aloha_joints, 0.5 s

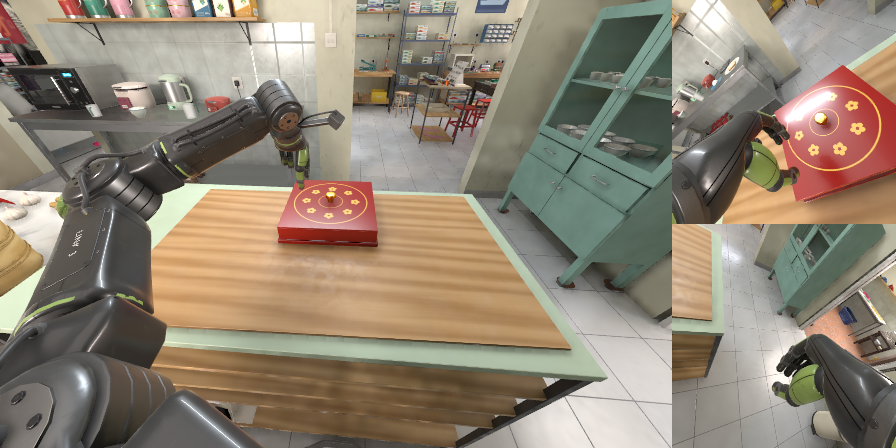R joints 102 106 -59 126 -88 96 -146, 289 -446 229, 0 0 -100, 97 -25 0, 15, tips 15 32 125, 21 62 125, 4 62 125, -12 62 122, -27 64 109. L joints 100 59 -79 95 63 -92 59, 545 369 191, 0 1 -100, -88 -47 -1, 44, tips 15 -17 124, 24 -76 125, 6 -76 125, -10 -41 65, -22 -39 58. Torso joints 315. Base. Head 27 39. Camera 96 39 475, 70 36 -62, 46 -89 0
[1.748, 1.037, -1.380, 1.660, 1.105, -1.601, 1.033, 0.46, 0.015, -0.017, 0.124, 0.024, -0.076, 0.125, 0.006, -0.076, 0.125, -0.010, -0.041, 0.065, -0.022, -0.039, 0.058, 1.784, 1.841, -1.028, 2.208, -1.540, 1.680, -2.545, 0.16, 0.015, 0.032, 0.125, 0.021, 0.062, 0.125, 0.004, 0.062, 0.125, -0.012, 0.062, 0.122, -0.027, 0.064, 0.109, 0.315, 0.000, 0.000, 0.000, 0.474, 0.672]

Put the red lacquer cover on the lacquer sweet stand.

[1.752, 1.048, -1.375, 1.671, 1.115, -1.612, 1.029, 0.47, 0.015, -0.017, 0.124, 0.023, -0.077, 0.125, 0.006, -0.077, 0.125, -0.010, -0.041, 0.065, -0.022, -0.040, 0.058, 1.784, 1.841, -1.028, 2.208, -1.540, 1.680, -2.544, 0.15, 0.015, 0.032, 0.125, 0.021, 0.062, 0.125, 0.004, 0.061, 0.126, -0.013, 0.062, 0.122, -0.027, 0.064, 0.110, 0.315, 0.000, 0.000, 0.000, 0.475, 0.672]
